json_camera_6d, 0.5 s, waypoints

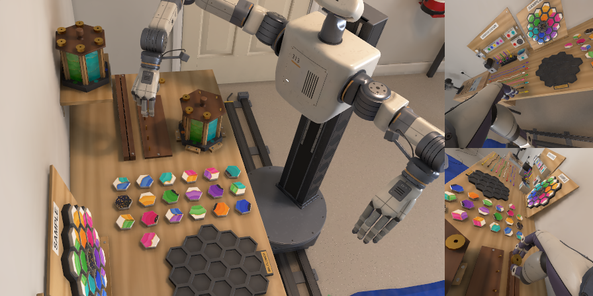R -234 -126 1477, -11 66 74, -14 72 -67, 18, tips 15 31 124, 24 63 125, 6 64 125, -10 42 56, -22 41 51. L 365 173 1100, -11 66 74, 76 -42 49, 96, tips 15 12 123, 21 -106 124, 4 -106 125, -13 -107 122, -28 -104 102. Base. Camera 1197, 11 -66 -74
{"right": {"position": [-0.234, -0.126, 1.477], "rotation": [0.983, 0.184, -0.014, -0.145, 0.724, -0.674], "gripper": 0.018, "thumb": [0.015, 0.031, 0.124], "index": [0.024, 0.063, 0.125], "middle": [0.006, 0.064, 0.125], "ring": [-0.010, 0.042, 0.056], "little": [-0.022, 0.041, 0.051]}, "left": {"position": [0.365, 0.173, 1.100], "rotation": [-0.639, -0.617, 0.460, 0.762, -0.423, 0.491], "gripper": 0.096, "thumb": [0.015, 0.012, 0.123], "index": [0.021, -0.106, 0.124], "middle": [0.004, -0.106, 0.125], "ring": [-0.013, -0.107, 0.122], "little": [-0.028, -0.104, 0.102]}, "base": [0.000, 0.000, 0.000]}

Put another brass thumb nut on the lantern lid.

{"right": {"position": [-0.141, -0.200, 1.513], "rotation": [0.777, -0.411, 0.477, 0.621, 0.625, -0.473], "gripper": 0.003, "thumb": [0.015, 0.040, 0.121], "index": [0.022, 0.058, 0.123], "middle": [0.006, 0.058, 0.123], "ring": [-0.011, 0.043, 0.056], "little": [-0.022, 0.042, 0.051]}, "left": {"position": [0.366, 0.173, 1.100], "rotation": [-0.639, -0.616, 0.460, 0.762, -0.423, 0.491], "gripper": 0.096, "thumb": [0.015, 0.012, 0.123], "index": [0.021, -0.106, 0.124], "middle": [0.004, -0.106, 0.125], "ring": [-0.013, -0.107, 0.122], "little": [-0.028, -0.104, 0.102]}, "base": [0.000, 0.000, 0.000]}
